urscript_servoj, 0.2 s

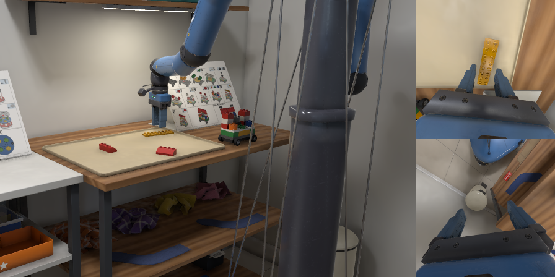R joints 20 -14 122 0 -108 0, 326 -303 135, 0 0 -100, 34 94 0, 94. L joints 7 29 53 0 -81 -82, 591 274 50, 0 0 -100, 97 24 0, 42. Torso joints 835. Base. Camera -1282 786 487, 90 -35 -25, -35 -94 4
servoj([0.3438, -0.2481, 2.1253, 0.0011, -1.8784, -0.0001]) # right
rq_move(0) # right
servoj([0.1141, 0.4998, 0.9197, 0.0027, -1.4214, -1.4387]) # left
rq_move(140) # left
set_torso([0.835])
set_base([0.000, 0.000, 0.0000])

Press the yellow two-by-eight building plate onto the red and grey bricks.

servoj([0.1174, 0.5038, 0.9137, 0.0008, -1.4169, -1.4563]) # left
